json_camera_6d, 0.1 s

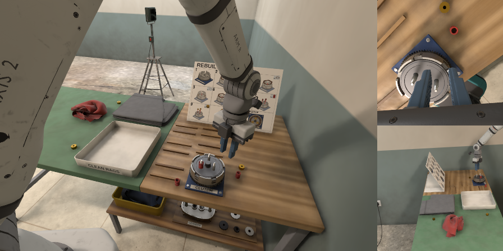R 122 80 560, -3 82 57, 65 45 -61, 23. Base. Camera 1333, 3 -82 -57
{"arm": {"position": [0.122, 0.080, 0.560], "rotation": [0.762, -0.352, 0.544, 0.647, 0.451, -0.614], "gripper": 0.023}, "base": [0.000, 0.000, 0.000]}

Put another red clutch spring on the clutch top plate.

{"arm": {"position": [0.158, 0.095, 0.574], "rotation": [0.730, -0.375, 0.571, 0.683, 0.430, -0.591], "gripper": 0.023}, "base": [0.000, 0.000, 0.000]}
